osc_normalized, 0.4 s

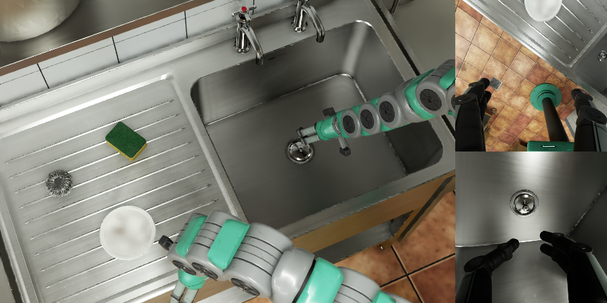R 726 -264 142, 50 0 -87, 34 92 19, 33, tips 0 -28 146, 12 22 147, -12 22 147. L 681 287 496, 0 0 -100, 0 -100 0, 126, tips 0 75 145, 12 -74 147, -12 -74 147. Camera 468 526 1873, 22 -33 -92, -82 -57 1

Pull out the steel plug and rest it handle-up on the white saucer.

[0.023, 0.004, -0.399, 0.018, -0.113, -0.095, 0.70, 0.000, 0.090, -0.013, 0.000, -0.047, -0.013, 0.000, -0.047, -0.013, 0.000, 0.000, 0.000, 0.000, 0.000, 0.000, -1.00, 0.000, 0.000, 0.000, 0.000, 0.000, 0.000, 0.000, 0.000, 0.000]
